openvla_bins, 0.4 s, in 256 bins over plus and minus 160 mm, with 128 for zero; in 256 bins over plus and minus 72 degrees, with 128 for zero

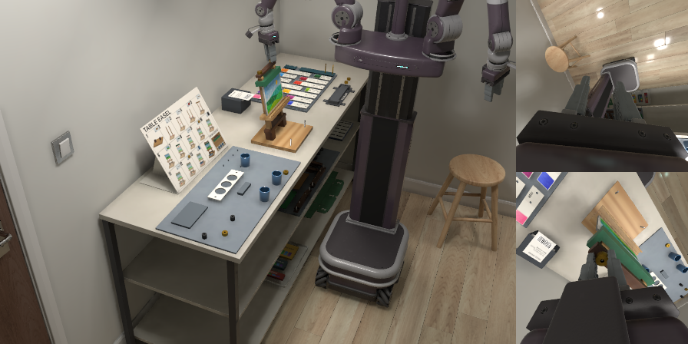R 60 -512 2494, 15 86 49, 53 35 -77, 20. L 855 -283 2017, 18 69 70, -77 54 -34, 40. Base. Camera 2112, 0 -83 -56

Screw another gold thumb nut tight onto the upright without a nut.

128 127 128 137 180 157 0 128 128 128 128 128 128 109 128 128 128
